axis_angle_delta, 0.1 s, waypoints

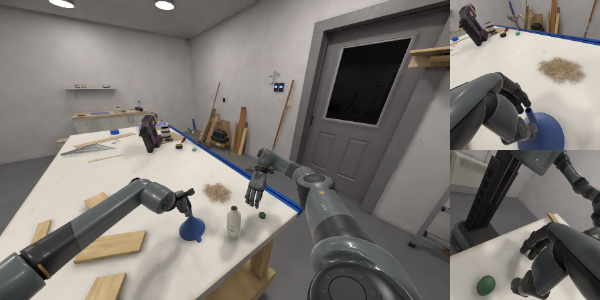R 479 -503 97, -8 13 -99, -38 91 15, 45, tips 17 16 123, 26 77 125, 6 77 124, -15 78 121. L 603 -212 114, -10 -34 -94, -96 27 0, 28, tips 17 -24 124, 26 -69 125, 6 -68 125, -15 -70 121. Camera 125 -56 598, 74 -54 -40, -59 -81 0

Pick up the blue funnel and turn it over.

right position: 0.5 0.8 0.9; rotation: 0.51 0.36 -0.78 4.2; gripper: 4.4; thumb: 0.0 -0.1 0.0; index: 0.0 0.0 0.0; middle: 0.0 0.1 0.0; ring: 0.0 0.0 0.0
left position: -0.1 -0.1 -0.9; rotation: -0.90 0.22 0.39 0.2; gripper: 2.3; thumb: 0.0 -0.3 0.0; index: 0.0 0.3 0.0; middle: 0.0 0.4 0.0; ring: 0.0 0.3 0.0
